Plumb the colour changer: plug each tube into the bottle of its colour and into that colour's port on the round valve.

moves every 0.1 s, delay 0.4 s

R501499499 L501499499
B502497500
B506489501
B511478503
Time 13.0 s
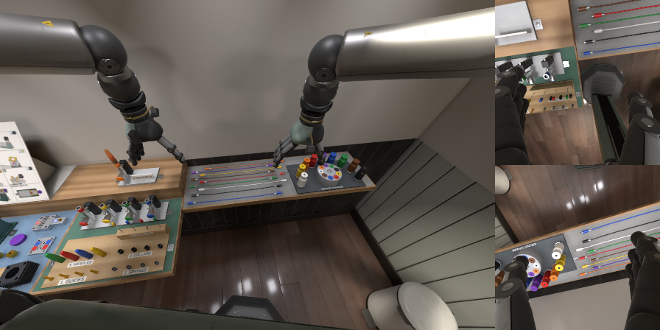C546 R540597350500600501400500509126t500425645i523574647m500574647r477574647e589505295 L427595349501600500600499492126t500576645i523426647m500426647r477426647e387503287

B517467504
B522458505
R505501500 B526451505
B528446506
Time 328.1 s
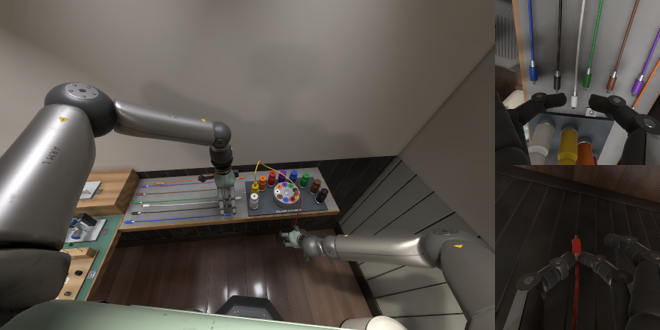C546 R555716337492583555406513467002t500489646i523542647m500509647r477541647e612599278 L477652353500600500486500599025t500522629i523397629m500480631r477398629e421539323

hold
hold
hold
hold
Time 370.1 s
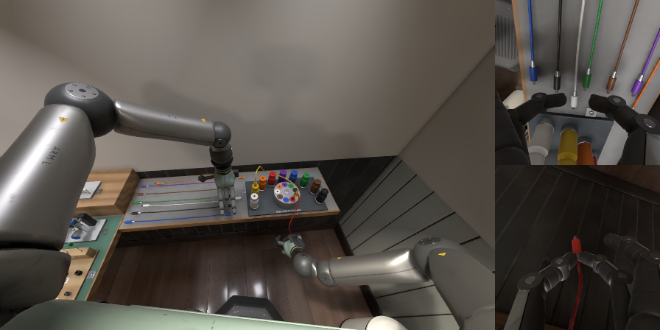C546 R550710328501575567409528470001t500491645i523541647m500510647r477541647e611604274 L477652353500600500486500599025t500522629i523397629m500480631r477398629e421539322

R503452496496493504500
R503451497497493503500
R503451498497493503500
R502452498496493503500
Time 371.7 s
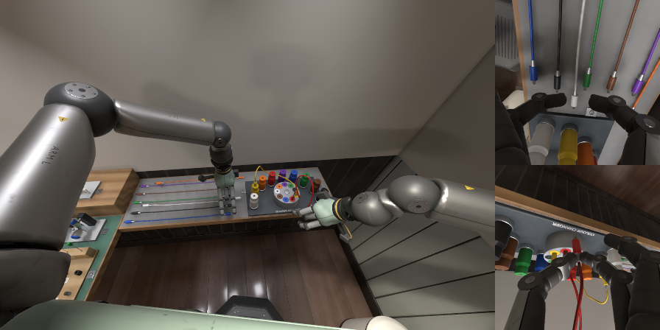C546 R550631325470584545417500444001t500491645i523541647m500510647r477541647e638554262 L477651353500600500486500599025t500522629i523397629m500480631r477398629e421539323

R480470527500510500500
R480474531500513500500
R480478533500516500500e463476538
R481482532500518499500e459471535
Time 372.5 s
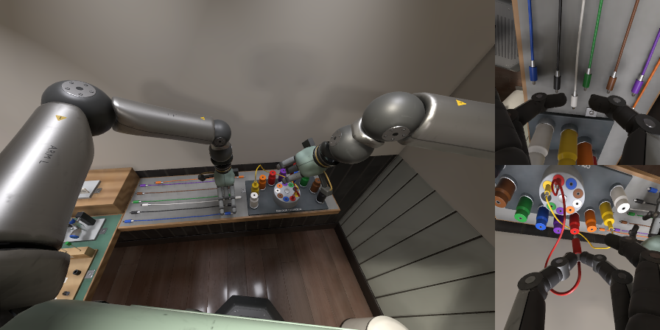C546 R536601346480585549407500463001t500491645i523541647m500510647r477541647e619534287 L477651353500600499486501599025t500522629i523397629m500480631r477398629e421539322

R493506520499523500500e453483515
R494507519499522500500e455488513
R494509519499522501500e454492512
R494510518499521501500e457498511
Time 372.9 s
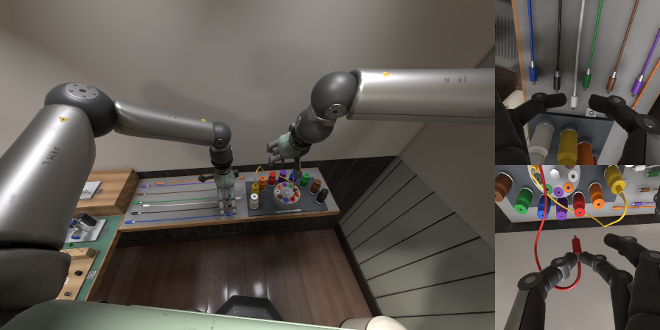C546 R530599359497586551400500495001t500491645i523541647m500510647r477541647e599520298 L477652353500600500486500599025t500522629i523397629m500480631r477398629e421539322

R495516513499516500500e466507511
R497522508499509500500
R499525504500504500500
R500525501
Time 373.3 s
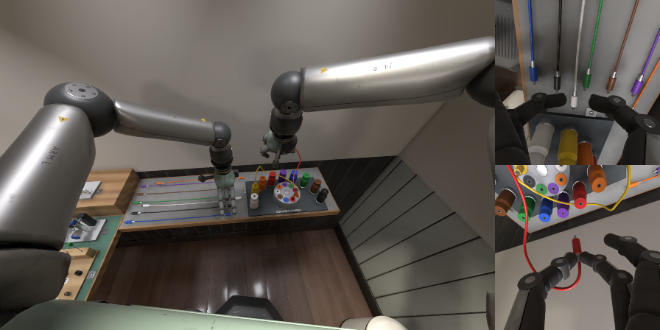C546 R527603368514587548404499528001t500491645i523541647m500510647r477541647e579514304 L477651353500600500486500599025t500522629i523397629m500480631r477398629e421539322

R500524499
R499522499
R500521499
R500517499
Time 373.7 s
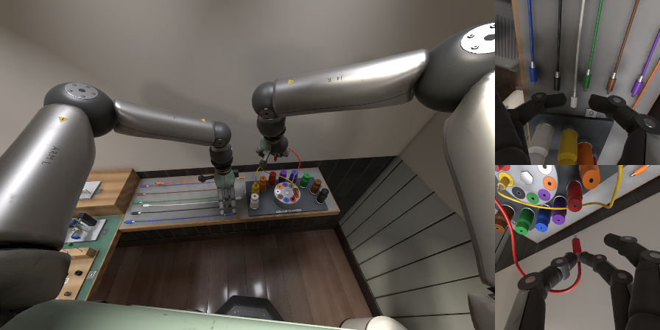C546 R526612372521588543410500544001t500491645i523541647m500510647r477541647e569518308 L477652353500600500486500599025t500522629i523397629m500480631r477398629e422539322

R501509498
R501502498
hold
hold
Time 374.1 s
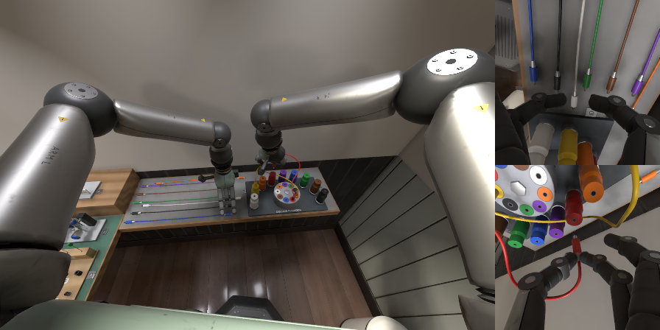C546 R525622373521587544410500544001t500491645i523541647m500510647r477541647e567525311 L477651353500600500486500599025t500522629i523397629m500480631r477398629e421539322

hold
R502504497504500503500e508501499
R503509496508500506500e516504499
R503510496506500505500e512506500
R502508497
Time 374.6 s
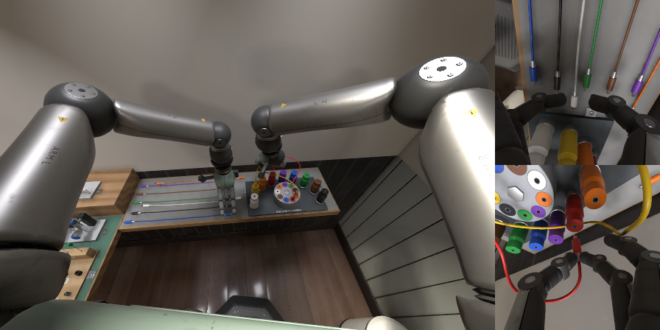C546 R525625373521587544410500544001t500491645i523541647m500510647r477541647e567526311 L477651353500600500486500599025t500522629i523397629m500480631r477398629e421539322

R500505499
R499504499
R499503499
R500502499
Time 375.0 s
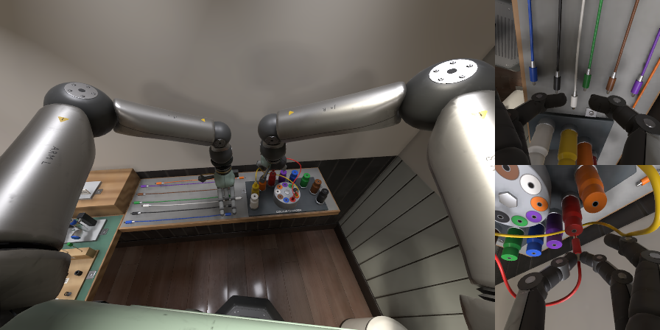C546 R526628372516585550410491544001t500491645i523541647m500510647r477541647e572527311 L477651353500600500486500599025t500522629i523397629m500480631r477398629e421539322

R501503498t500499500m500494497
R501504498t500498500m500492496
Rt500498500m500491496
Rm500489495
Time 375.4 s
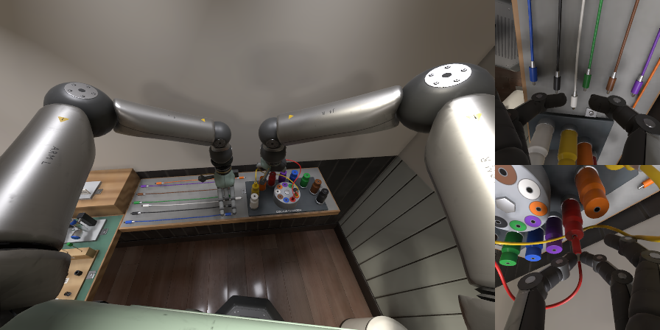C546 R526630372516585550410491544001t500491645i523541647m500510648r477541647e572529311 L477651353500600500486500599025t500522629i523397629m500480631r477398629e421539322

Rt500502499m500488494
Rt500505499
hold
hold
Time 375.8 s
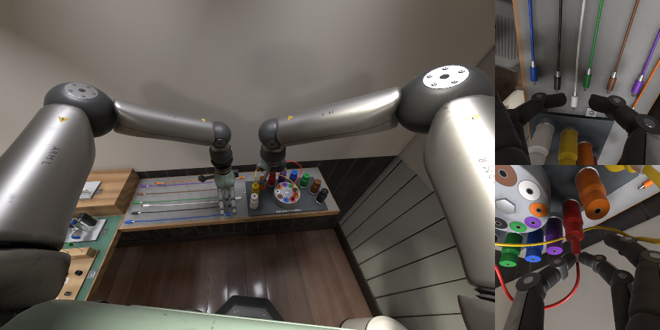C546 R526630372516585550410491544003t500488645i523541647m500509646r477541647e572529312 L477651353500600500486500599025t500522629i523397629m500480631r477398629e421539323

R500503499
hold
hold
R500503499m500499500
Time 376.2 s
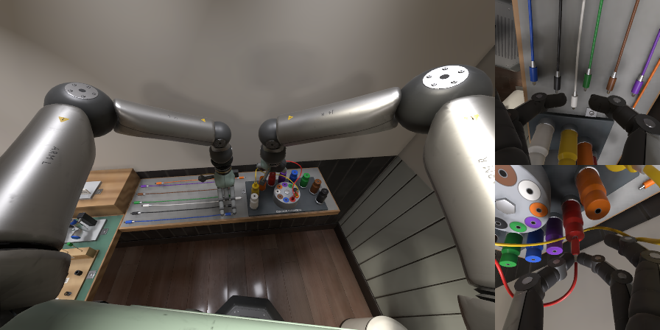C546 R526631372516585550410491544002t500487645i523541647m500507645r477541647e572529312 L477651353500600500486500599025t500522629i523397629m500480631r477398629e421539322

Rt500508498
R500502499t500511497m500497500
R500501499t500511497m500493499
R499501500t500510497m500491498
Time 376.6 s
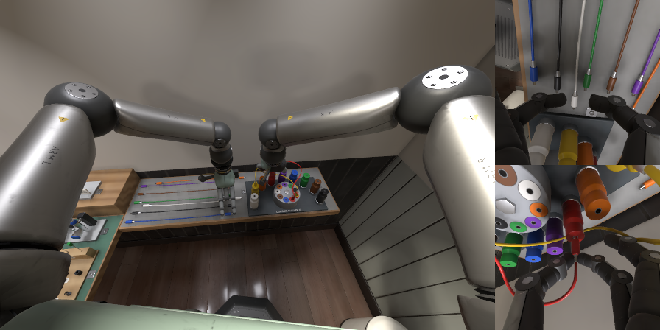C546 R526631372516585550410491544002t500487646i523541647m500507645r477541647e572529312 L477651353500600500486500599025t500522629i523397629m500480631r477398629e421539323

R499501501t500508497m500488495
R499501500
R499501499
hold
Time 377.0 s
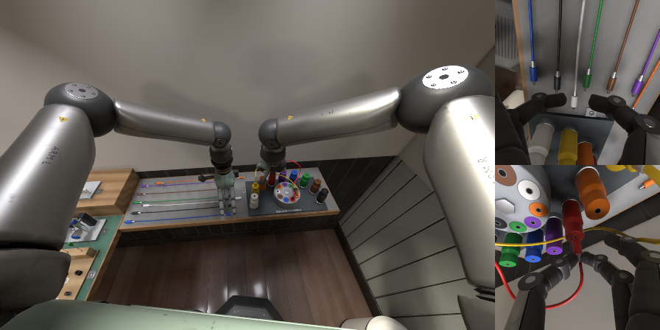C546 R526630372516585550410491544002t500492645i523541647m500512648r477541647e572529312 L477651353500600500486500599025t500522629i523397629m500480631r477398629e421539323

R500501499
hold
hold
R500500499
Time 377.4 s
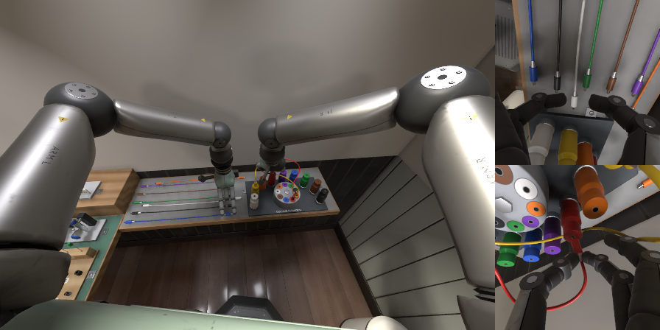C546 R526630373516585550410491544002t500493645i523541647m500513648r477541647e571529312 L477651353500600500486500599025t500522629i523397629m500480631r477398629e421539322

hold
hold
R500499499
hold
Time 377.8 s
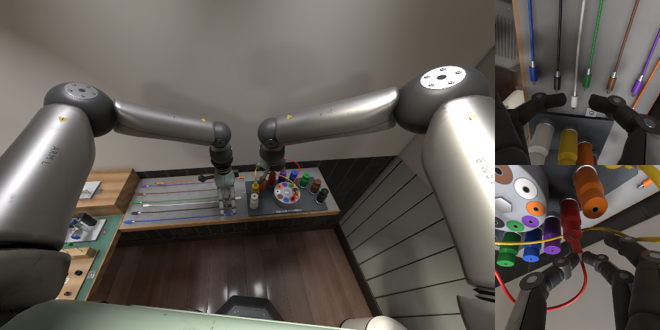C546 R526630373516585550410491544002t500493645i523541647m500513648r477541647e571529312 L477651353500600500486500599025t500522629i523397629m500480631r477398629e421539322

hold
hold
Ri500550490m500484493r500550490
Rt500514493i500554488m500473486r500554488
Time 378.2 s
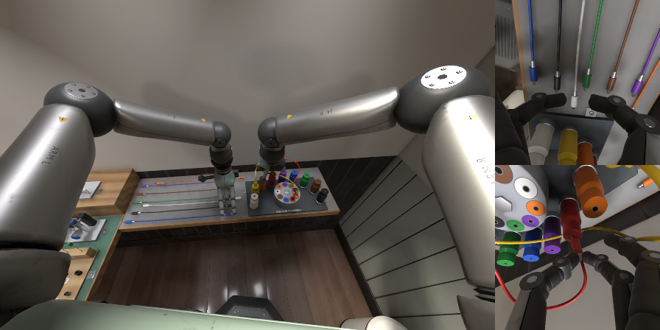C546 R526630373516585550410491544002t500493645i523541647m500513648r477541647e571529312 L477651353500600500486500599025t500522629i523397629m500480631r477398629e421539322

Rt500521488i500538491m500464478r500538491
Ri500507497r500506498
Ri500493504
Rr500493504
Ri500495503r500495503
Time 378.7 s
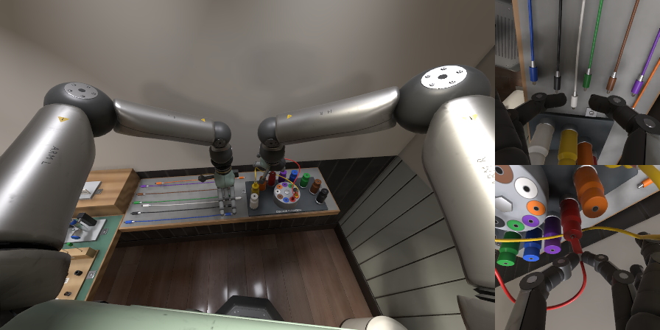C546 R526630373516585550410491544001t500494644i523586641m500512648r477586640e571529312 L477651353500600500486500599025t500522629i523397629m500480631r477398629e421539322

Ri500494502r500492503
Ri500490504r500488505
Ri500487505r500487505
Ri500487505r500487505
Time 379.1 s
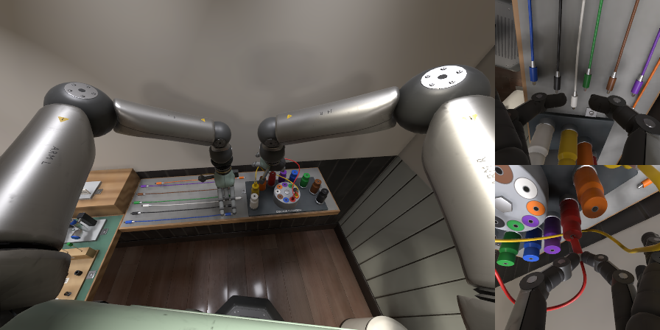C546 R526630373516585550410491544000t500494644i523583642m500512648r477584642e571529311 L477651353500600500486500599025t500522629i523397629m500480631r477398629e421539322

Ri500486504r500486504
Rr500489503
R500499499i500492501r500492501
Ri500493501r500494501
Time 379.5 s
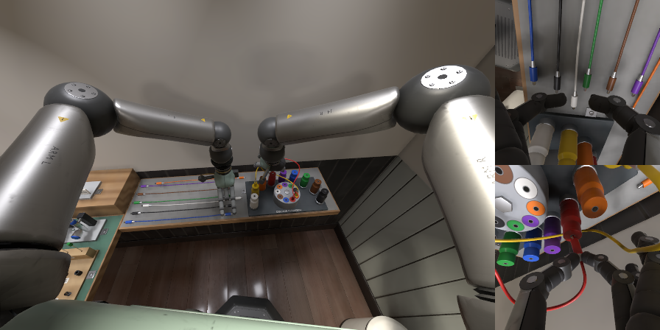C546 R526630373516585550410491544000t500494644i523572647m500512648r477571647e571529311 L477651353500600500486500599025t500522629i523397629m500480631r477398629e421539322

hold
hold
hold
R500501499
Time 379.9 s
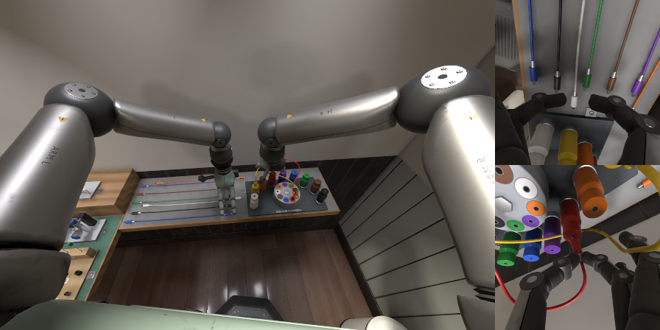C546 R525630373516585550410491544000t500494644i523559650m500512648r477558650e571529311 L477651353500600500486500599025t500522629i523397629m500480631r477398629e421539322

R500502499
R501502498
R502503498
hold
hold
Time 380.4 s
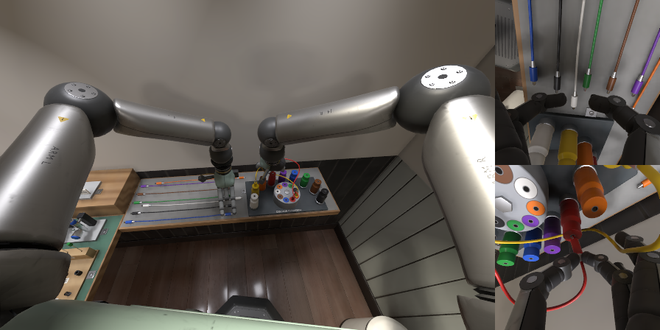C546 R525630373516585550410491544000t500494644i523556651m500512648r477556651e571529311 L477651353500600500486500599025t500522629i523397629m500480631r477398629e421539322

hold
R502502498501500503500
R503502497502500506500
R505502497502500508500
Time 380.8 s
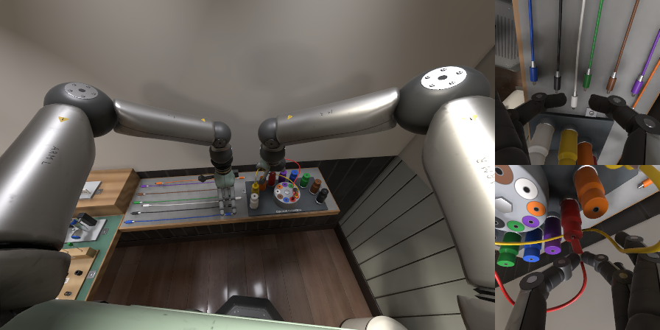C546 R526630373516585550410491544000t500494644i523556651m500512648r477556651e571529312 L477651353500600500486500599025t500522629i523397629m500480631r477398629e421539323

R504502498502500507500
R503502498501500504500
R501501498500500502500
R500501499
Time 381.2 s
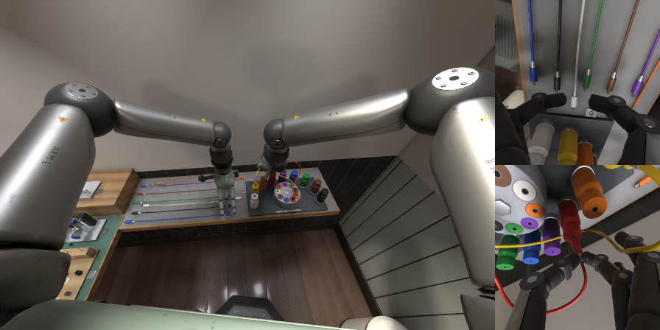C546 R526630373512585552411487543000t500494644i523556651m500512648r477556651e575530311 L477651353500600500486500599025t500522629i523397629m500480631r477398629e422539322

hold
hold
R502506498
R502510498
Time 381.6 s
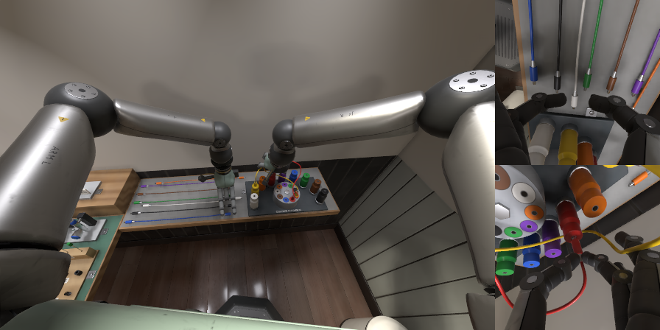C546 R527630372506584553412479543000t500494644i523556651m500512648r477556651e581530310 L477651353500600500486500599025t500522629i523397629m500480631r477398629e421539322

R502515498
R503519498e497510503
R503520497i500496500m500469483r500497499
R503522497m500467483
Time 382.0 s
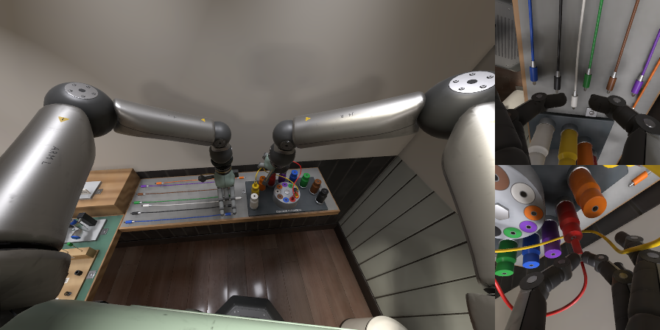C546 R527631372506584554412479543000t500495643i523556651m500512648r477556651e581531310 L477651353500600500486500599025t500522629i523397629m500480631r477398629e421539323

Rr500497499
Ri500496499r500496499
R501512499t500509496r500495499
R500507499i500496499m500475490r500495499
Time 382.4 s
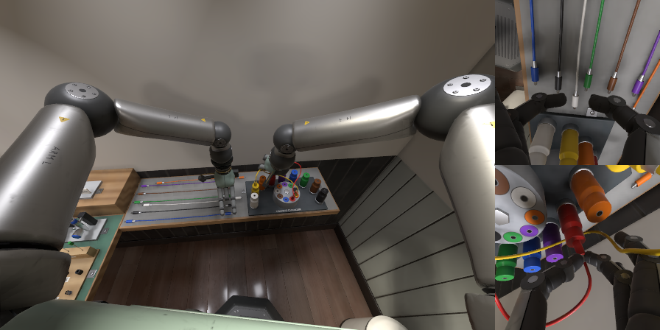C546 R527633373506583555412478543000t500499641i523554651m500515648r477554651e581532311 L477651354500600500486500599025t500522629i523397629m500480631r477398629e421539324

R499503499
R499501500
Ri500495499r500495499
Rr500495499
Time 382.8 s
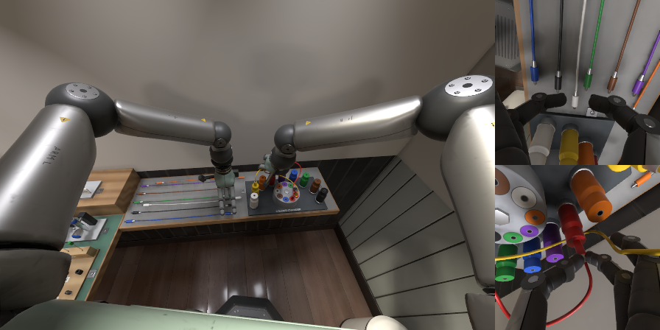C546 R527633373506584555412478543000t500499641i523549650m500516648r477548649e581532311 L477651354500600500486500599025t500522629i523397629m500480631r477398629e422539324

Ri500495499r500495499
Ri500496499r500495499
Rt500492503i500498498m500498499r500499499
Rt500488502i500498498m500507500
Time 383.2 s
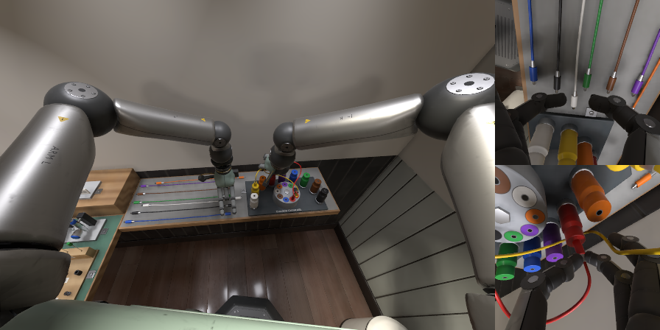C546 R527632372506584553412479543000t500498642i523547649m500515648r477545649e581531310 L477651353500600500486500599025t500522629i523397629m500480631r477398629e421539323

R500502499t500490500
Rt500491499m500506499
Rt500489500m500503500
Rt500486502m500501499
hold
Rt500493502m500501499
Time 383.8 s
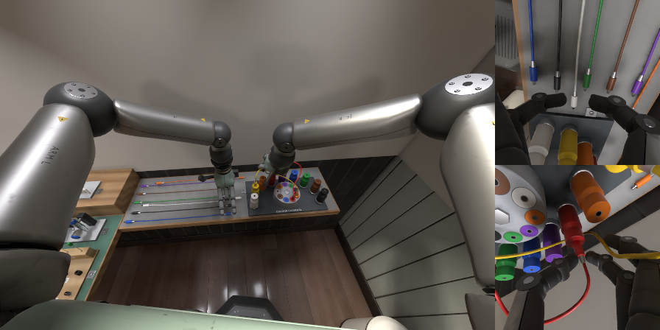C546 R527633372506584553412479543008t500492643i523541647m500518648r477540647e581532310 L477651353500600500486500599025t500522629i523397629m500480631r477398629e421539322

Rt500497501
Rt500499501
hold
hold
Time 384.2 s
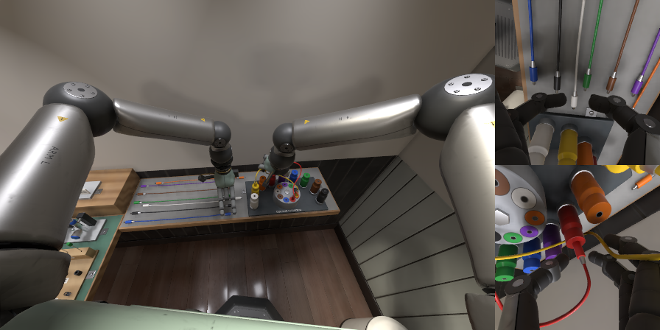C546 R527633372506585553412480543026t500478644i523541646m500522647r477541647e581532310 L477651353500600500486500599025t500522629i523397629m500480631r477398629e421539322

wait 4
L510499500
L520499500
L528502501501501500500
L529505502
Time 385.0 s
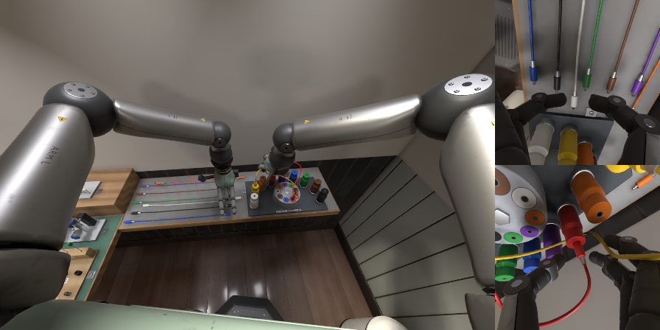C546 R527633372506585553412480543030t500475645i523541646m500523647r477541647e581532310 L477651353500600500486500599025t500522629i523397629m500480631r477398629e421539322

L519510500
R500499498 L507512499
L500509499
hold
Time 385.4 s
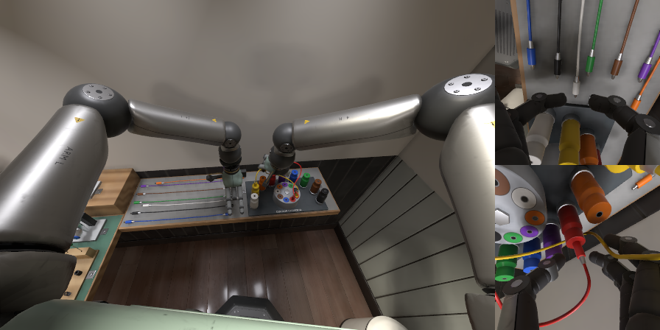C546 R527633372506585553412480543030t500475645i523541646m500523647r477541647e581532310 L486652354500600500487500599025t500522629i523397629m500480631r477398629e427540324

hold
hold
L500507499
L500515500500501501500
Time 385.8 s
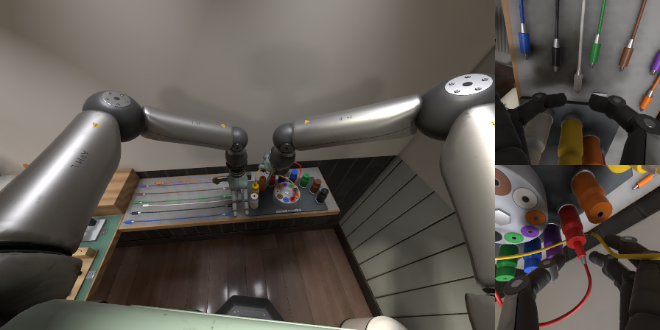C546 R527633372506585553412480543030t500475645i523541646m500523647r477541647e581531310 L490656354500600500487500599025t500522629i523397629m500480631r477398629e432544324

L500518499
L500516499500500500500
L500512499
L500509499
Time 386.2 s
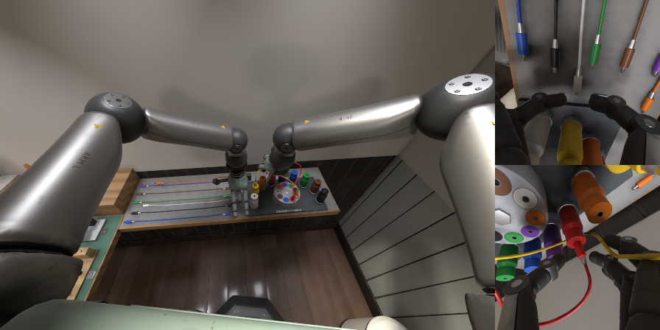C546 R527633372506584553412480543030t500475645i523541646m500523647r477541647e581531310 L489658354500600500487500599025t500522629i523397629m500480631r477398629e433545325

hold
hold
hold
R500493497 L500500499t500497500m500504500
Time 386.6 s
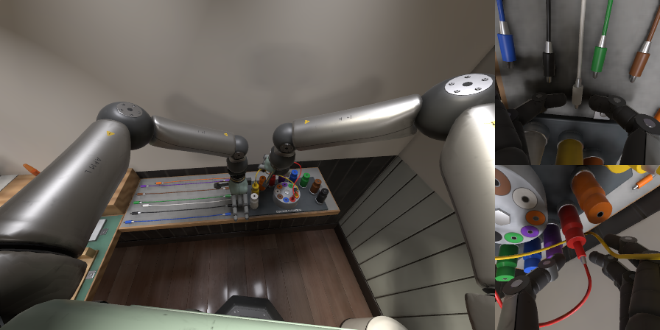C546 R527633372506585553412480543030t500475645i523541646m500523647r477541647e581531310 L490665354500600500487500599025t500522629i523397629m500480631r477398629e435549325

R500486495 L500501499t500495500m500505500
R499479492 Lm500505500
R499474488e503482494 Lt500496500m500505500
R498468482e503477492 Lt500497500m500505500
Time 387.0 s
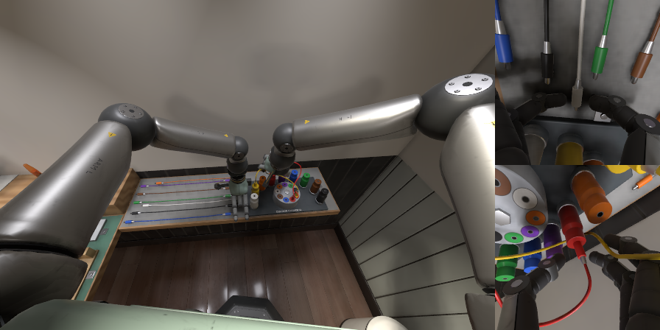C546 R527633372506585553412480543030t500475645i523541646m500523647r477541647e581531310 L490666354500600500487500599025t500522629i523397629m500480631r477398629e435550325

R498462478e503476490 Lt500497500m500505500
R498459474e505474487 Lt500497500m500505500
R498459473 Lt500496500m500505500
R497466476 Lt500496500m500500501
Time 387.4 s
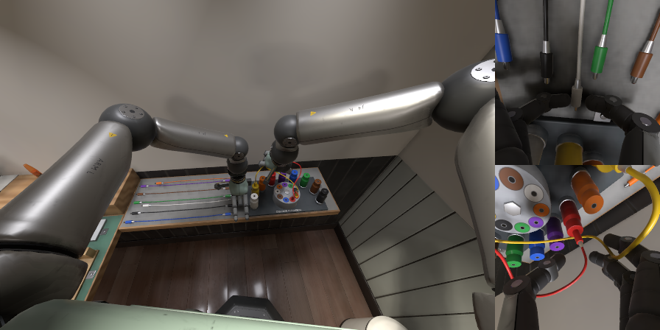C546 R527624368506584553412479543030t500475645i523541646m500523647r477541647e582526308 L490666354500600500487500599015t500518629i523397629m500485630r477398629e435551325

R496474482 L499500498t500495497i500501501m500509495r500502502
R495483488500499499500 L499497498t500489492i500504504m500519486r500506505
R494490493500498499500 L499492498t500484488i500507506m500526479
R494493495500496499500 L500484499i500507506m500524481r500506505e500487500
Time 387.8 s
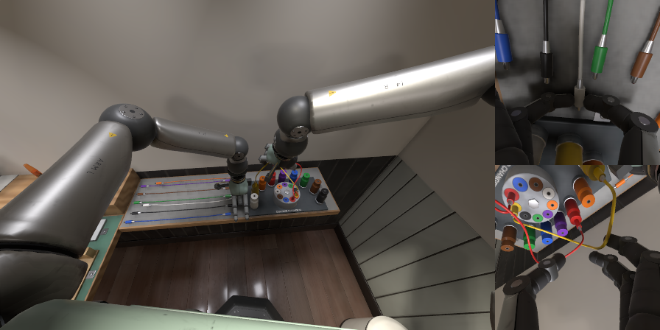C546 R526606357506584554412479543030t500475645i523541646m500523647r477541647e585514302 L490666355500600500487500599008t500516629i523397629m500490631r477398629e435550325

R494494495500494499500 L500478499500500499500t500484489i500507505m500525481r500506505e498484499
R494494495500492498500 L500468499500500496500t500484490i500507505r500507505
R494495495500490498500 L498459498501500492500r500507505
R493494496501488498500 L495446499501501485500i500507504r500506504
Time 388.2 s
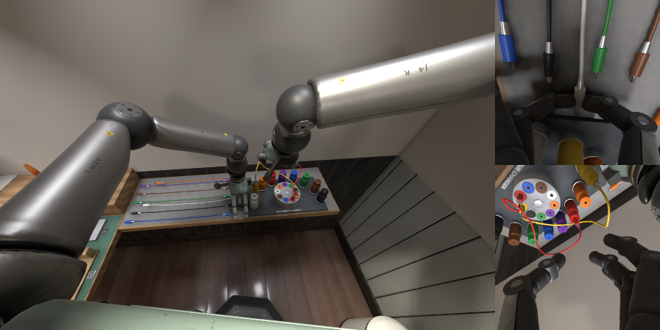C546 R524600353506584554411480541030t500475645i523541646m500523647r477541647e584509299 L489664354500600500487500599004t500513628i523402633m500491629r477403633e435550325

R492495496501487498500 L494439497501501480500i500506504m500526481r500506504
R492495496501487497500e506498496 L493435497502501478500
R492495497501486497500e506499496 L493435497502501478500i500505503m500526480
R493496497501485497500e508501497 L494435498501501478500i500502501r500501500
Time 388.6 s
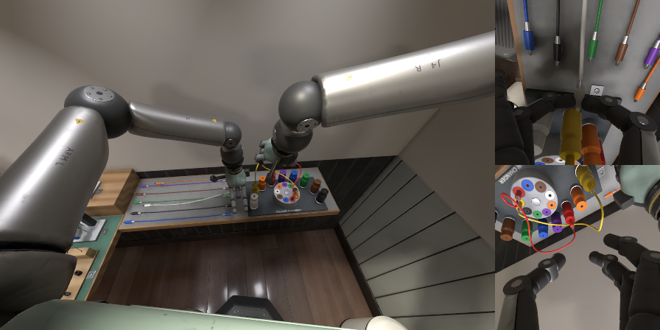C546 R521598351502584554407482531030t500475645i523541646m500523647r477541647e585508298 L489652354506600501487500599004t500513627i523409638m500491629r477409639e427541324

R493497497500484497500 L495437498501501479500
R492497497500484497500 L495439498501501480500i500501500e462498471
R491497497501485498500 L494440499502501480500r500503501e466500471
R490497497501485498500 L493443498502501480500i500502501r500504502e470505473
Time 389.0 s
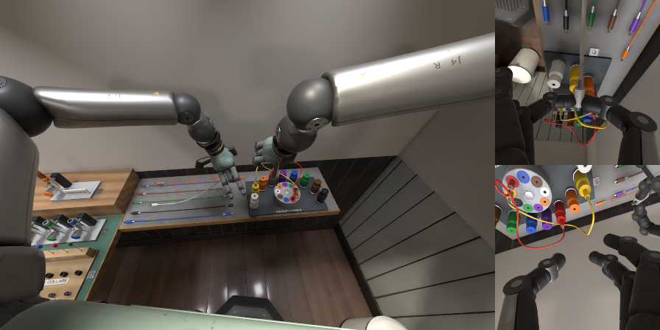C546 R518596350493583555401486508030t500475645i523541646m500523647r477541647e589507297 L487620354540592504489501599004t500513628i523416643m500491630r477415642e400533313

R490497496501485497500 L494448497502501480500i500503501r500505502e475510476
R490498496500486497500 L495454498501501481500r500505502e479513480
R489498497500487497500 L495459499501501481500e483513482
R488498497501488498500 L496464499502501482500i500502501
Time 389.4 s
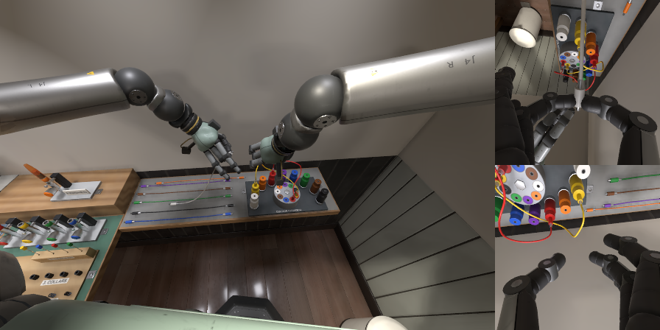C546 R514595349484583553402491485030t500475645i523541646m500523647r477541647e592508296 L485593354566575506490501600004t500513628i523418643m500491630r477417643e382532300

R487499496501489499500 L496469498502500482500
R486499495500491498500 L491477497501500483500
R484499495500492498500 L483485497502501483500
R479502494501493499500 L466492496502501484500
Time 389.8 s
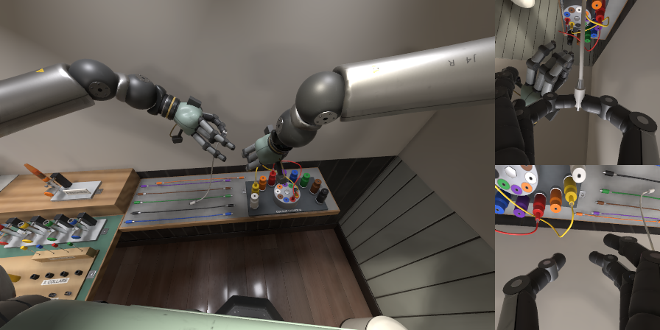C546 R508594348478584549407496465030t500475645i523541646m500523647r477541647e593508296 L482573354584553506492502600004t500513628i523421644m500491630r477422645e372536290

R474506493501494499500 L450495495502500485500
R466510491500495499500e469502513 L446495495501500486500
R460514489500495499500e462503514 L451494495501500487500
R460518490500496500500e460507514 L464488496501501489500
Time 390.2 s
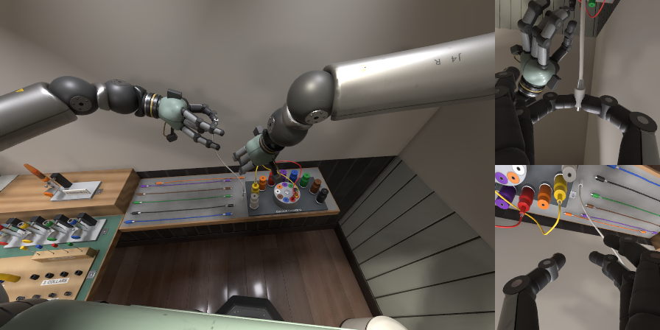C546 R501594347473585546412498452030t500475645i523541646m500523647r477541647e589508297 L476564353595531507493501600004t500513628i523422645m500491630r477422645e365544281

R461520492500497500500 L476482497501501490500
R467521494 L486475498501500492500
R471521496501499500500 L492471498501500494500
R473523498 L498469498
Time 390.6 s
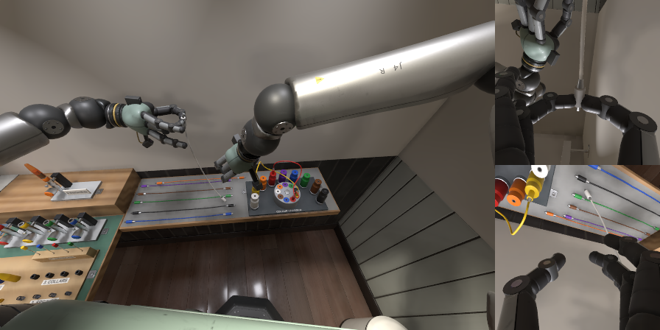C546 R486600343471585544416500445030t500475645i523541646m500523647r477541647e577509302 L454562352599511508492501600004t500513628i523422645m500491630r477422645e358550267

R474526499 L504469498
R477527501e471519506 L509469498
R480525502 L511469499
R485519501 L510476499
